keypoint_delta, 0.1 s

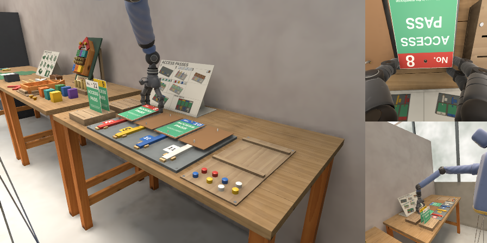R -170 408 1350, -4 100 -4, -65 0 76, 120, tips 0 -76 177, 15 70 178, -15 65 178. Base. Camera 444, 0 35 94, 100 1 0

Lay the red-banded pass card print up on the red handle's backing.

R500501499497501504503501497t500500500m500500501 B500500500
